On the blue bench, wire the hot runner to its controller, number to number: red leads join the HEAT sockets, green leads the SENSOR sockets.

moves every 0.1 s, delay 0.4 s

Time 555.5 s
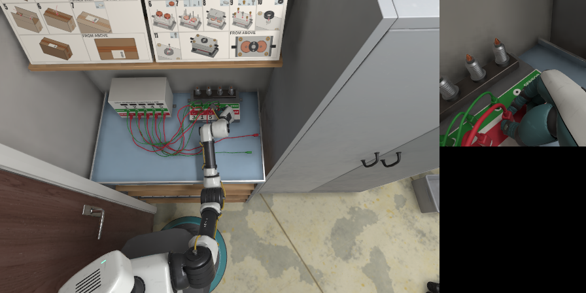C570 R495782401455572552581509558000t516537624i516559626m507545563r490544556l478542551e487769284

Rt502529487i502470485
Rt503531485i502467482
Rt505533483i506466481
Ri506466482
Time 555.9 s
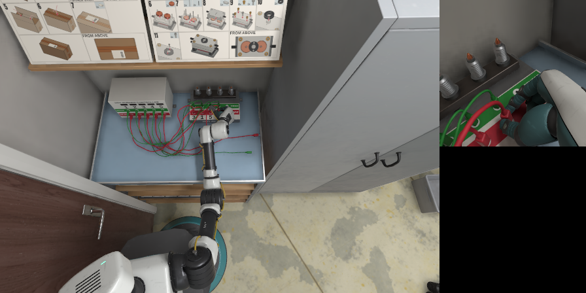C570 R495783400456573553581506559000t518538624i521559626m507545563r490544556l478542551e487770283

hold
R498502498t504533483
R498504498500500499500
R497506497501500498500
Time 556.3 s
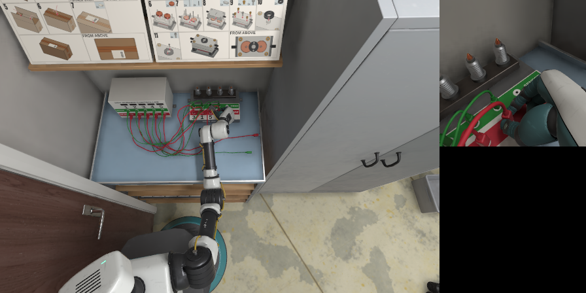C570 R495782401456573553581506559000t517538624i516559626m507545563r490544556l478542551e487770283

R497508497502500497500
R497510497502500496500
R497513498
R497514498
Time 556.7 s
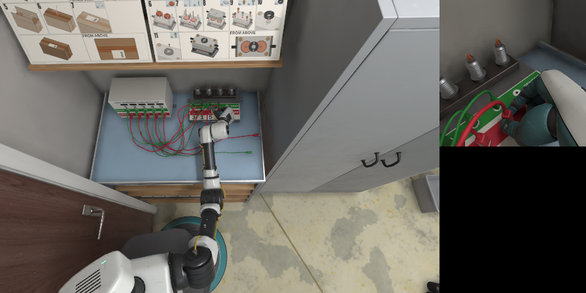C570 R495783401457572554581505559000t517538624i516559626m507545563r490544556l478542551e487770283

hold
R498510498
hold
Rt501532484
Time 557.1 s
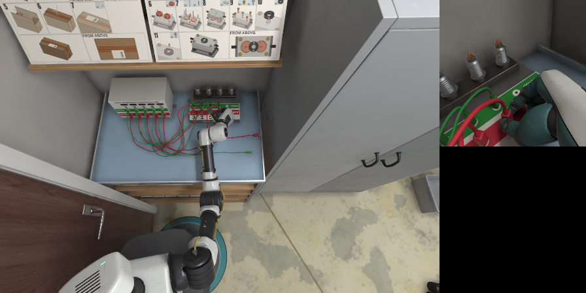C570 R495784400460572556581499559000t518538624i516559626m507545563r490544556l478542551e486772281

Rt501531485i506467483
R498505499498500500500t500516494i502483494
R499499500500500500500t500499500i500501500
R499495500t500498500i500502500
R500495499t501496500i500504500
R500491498499499496500t500493500i500506500m500499503r500498502l500499502
R502487495497497491500t498493500i499504500m500498504r500499503
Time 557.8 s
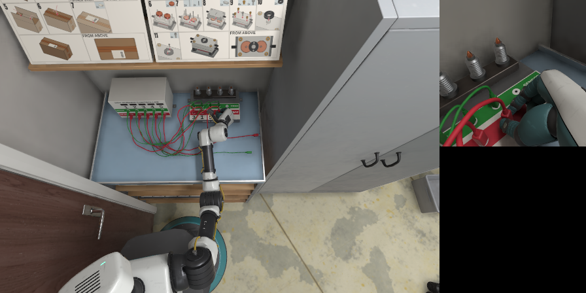C570 R495784400460572557581499559000t518538624i516559626m507545563r490544556l478542551e486772281

R506483490495494483500t497495500i499501500m499499507r500498506l501498505
R511481483492492477500t498499500m500500503l500499503
R517481476490491473500m500500502
R521484471489490472500m500500502r500500502l501499503
